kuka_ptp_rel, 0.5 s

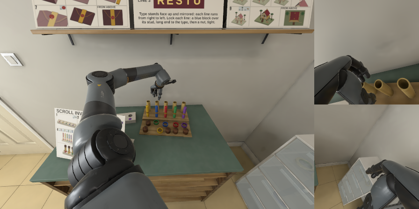R joints 74 83 -41 124 81 -89 59, 543 -205 431, 0 0 -100, 100 0 0, 96, tips 17 -13 122, 29 106 123, 6 107 125, -18 107 121. L joints 46 93 -51 75 -117 77 -100, 531 614 189, -2 -1 -100, -17 -99 1, 38, tips 17 -20 124, 26 -74 124, 6 -74 124, -13 -40 67. Torso joints 667. Base. Head 52 37. Camera 104 69 636, 49 63 -60, 79 -62 0

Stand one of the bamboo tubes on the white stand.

R: PTP_REL {A1 0.07, A2 -0.15, A3 -0.08, A4 -0.08, A5 -0.07, A6 -0.07, A7 0.02}
L: PTP_REL {A1 -0.30, A2 -1.30, A3 -0.40, A4 -2.78, A5 -0.78, A6 -0.40, A7 0.97}
L: GRIP(38.0)
